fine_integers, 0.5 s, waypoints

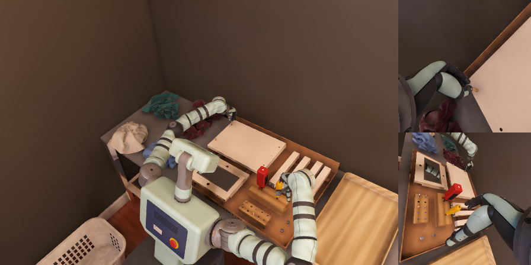R 401 -300 302, 0 0 -100, 71 71 -1, 81, tips 13 -10 103, 18 89 104, 3 90 105. L 787 257 112, 0 0 -100, -100 0 0, 6, tips 14 -33 102, 18 -49 103, 3 -53 104. Base. Camera -333 -604 1373, 50 52 -69, 65 -75 -9
40101,-30010,30223,-11992,-29003,76,8060,1267,-1046,10326,1781,8912,10423,345,8972,10524,78723,25702,11204,-22171,22235,-2,566,1356,-3280,10173,1753,-4925,10349,316,-5287,10388,0,0,0

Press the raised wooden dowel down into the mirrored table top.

40091,-30018,30224,-11991,-29003,70,8060,1258,-1031,10331,1784,8896,10429,337,8961,10529,78775,25690,9288,-22169,22237,-1,1938,1286,-2341,10500,1752,-5573,10572,317,-5537,10555,5,-1,1
